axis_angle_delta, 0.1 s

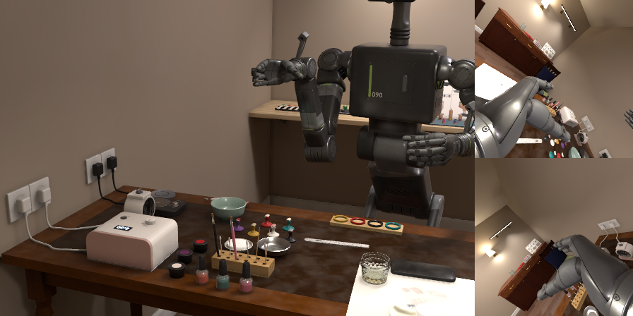R 549 -181 458, 82 56 -8, 57 -81 13, 96, tips 15 -12 123, 21 106 124, 4 106 125, -13 107 122, -28 104 102. L 479 174 292, 37 -93 -2, -93 -36 -5, 96, tips 15 12 123, 21 -106 124, 4 -106 125, -13 -107 122, -28 -104 102. Base. Camera 1952 514 662, -83 -49 -28, -51 86 0

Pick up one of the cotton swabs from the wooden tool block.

right position: 0.1 -0.1 -0.1
left position: 0.1 -0.1 0.0
base: 4.2 -3.7 3.1
